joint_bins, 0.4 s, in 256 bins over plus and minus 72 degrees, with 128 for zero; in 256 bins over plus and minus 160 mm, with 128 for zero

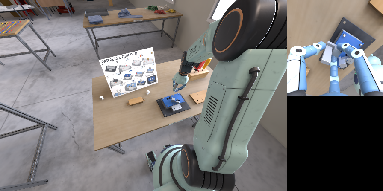R joints 26 19 111 5 44 151, 394 -192 107, 0 1 -100, -100 0 0, 27, tips 0 -33 146, 15 4 150, -15 4 150. Torso joints 278. Base. Camera 42 186 658, 55 -19 -81, -32 -95 0

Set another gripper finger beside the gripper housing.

125 148 110 129 126 130 22 128 128 128 128 128 128 128 128 128 128 128 128 128
